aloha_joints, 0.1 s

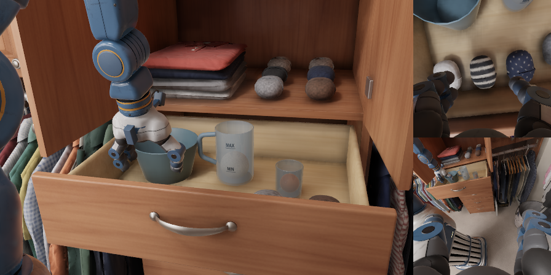R joints -2 29 -6 101 46 69 -18, 457 -42 346, -11 87 -48, 97 -1 -25, 115, tips 0 -72 116, 15 70 117, -15 70 117. L joints 58 11 -30 136 90 4 1, 54 533 135, 2 24 -97, 100 -7 0, 82, tips 0 53 116, 16 -51 118, -16 -51 118. Torso joints 456. Camera 354 -83 457, -27 88 -38, 96 27 -4
[1.013, 0.196, -0.527, 2.376, 1.571, 0.077, 0.016, 0.71, 0.000, 0.053, 0.116, 0.016, -0.051, 0.118, -0.016, -0.051, 0.118, -0.027, 0.513, -0.101, 1.767, 0.809, 1.211, -0.315, 1.00, 0.000, -0.072, 0.116, 0.015, 0.070, 0.117, -0.015, 0.070, 0.117, 0.456]

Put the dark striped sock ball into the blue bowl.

[0.902, 0.248, -0.650, 2.386, 1.900, 0.129, -0.291, 0.72, 0.000, 0.053, 0.116, 0.016, -0.051, 0.118, -0.016, -0.052, 0.118, -0.027, 0.515, -0.101, 1.764, 0.809, 1.211, -0.314, 1.00, 0.000, -0.072, 0.116, 0.015, 0.070, 0.117, -0.015, 0.070, 0.117, 0.456]
